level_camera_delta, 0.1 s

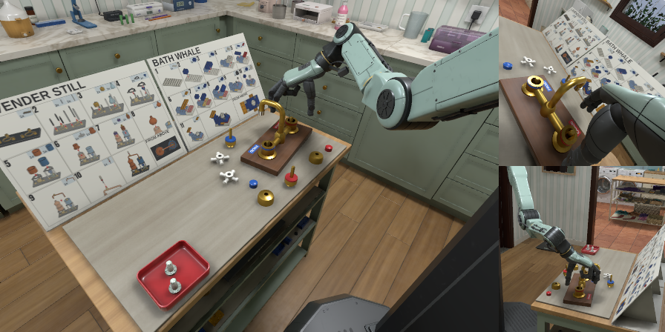R 160 449 827, -4 100 1, -99 -4 13, 108, tips 19 -8 148, 31 118 150, 8 121 150, -13 48 79. Base. Camera 561, 2 65 76, 100 -4 0

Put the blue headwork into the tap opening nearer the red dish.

R493460497500505500482t500510500i500490500m500489500r500500500 B500500500
